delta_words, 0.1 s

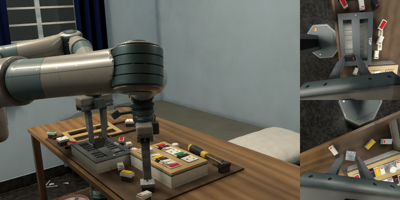R -38 469 1030, 0 100 0, -6 0 100, 53. L -217 428 1249, 0 100 0, 79 0 62, 44. Base. Camera 544, -1 23 97, 100 6 0

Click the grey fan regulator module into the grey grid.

R right 0 L left 1 near 10 cw 5 close 9 B500500500
